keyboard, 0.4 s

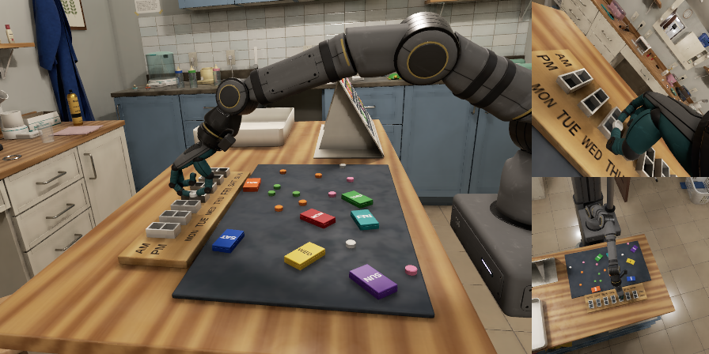R -161 288 701, 1 100 0, -99 1 13, 6, tips 14 25 91, 15 50 92, 6 37 58. Base. Camera 332, -2 34 94, 100 6 0

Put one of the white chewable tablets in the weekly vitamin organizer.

> r1 x3
